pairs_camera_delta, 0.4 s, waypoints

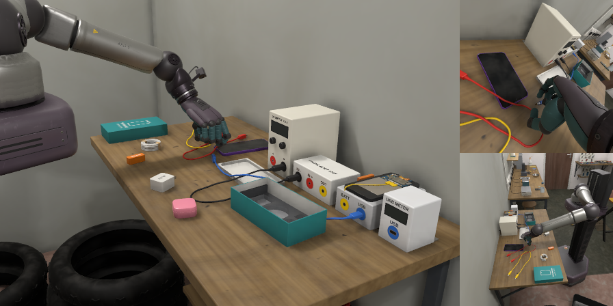R -48 -18 1139, 4 91 42, 83 20 -52, 14, tips 18 27 106, 17 68 108, 6 44 74, -10 40 65, -21 39 59. Base. Camera 408, 0 -94 -35

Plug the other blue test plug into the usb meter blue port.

position x=+3 y=+4 z=-40 rotation rx=+1.7 ry=-30.6 rz=-11.7 grip=+1 index index_x=-1 index_y=+0 index_z=+0 middle middle_x=+0 middle_y=+0 middle_z=+0 ring ring_x=+0 ring_y=+0 ring_z=+0 little little_x=+0 little_y=+0 little_z=-1 | base forward=+0 left=+0 turn_left=+0.0
